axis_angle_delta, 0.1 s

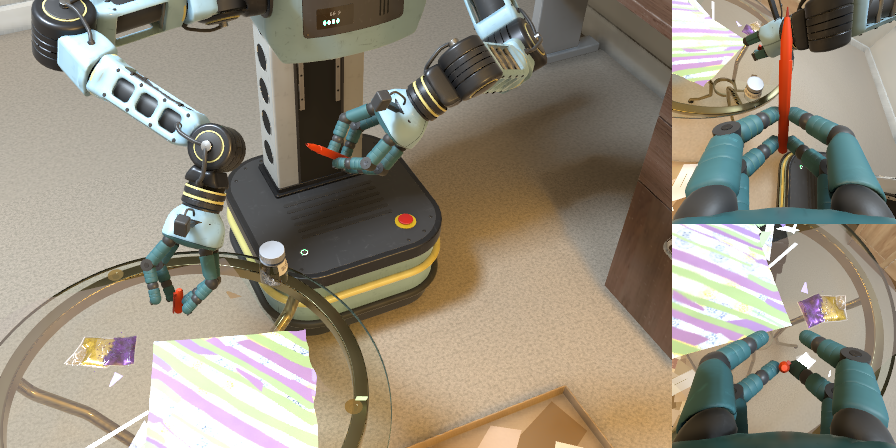R 513 -457 642, 45 -50 -75, -60 -78 16, 31, tips 19 -24 131, 19 24 131, -19 12 129, -19 -12 128. L 466 -177 771, -22 -75 -63, -93 -4 38, 3, tips 19 10 130, 19 -10 131, -19 -11 130, -19 9 130. Camera 1339 -566 1550, -66 29 -69, 40 92 0

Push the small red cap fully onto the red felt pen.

right position: 0.1 0.2 3.0; rotation: 0.83 0.04 0.55 7.0; gripper: 3.1; index: 0.0 0.0 0.0; middle: 0.0 -1.3 -0.6; ring: 0.0 1.2 -0.6
left position: 0.0 0.0 0.0; gripper: 0.0; thumb: 0.0 -2.0 -1.0; index: 0.0 3.7 -2.8; middle: 0.0 3.6 -2.6; ring: 0.0 -3.3 -2.2
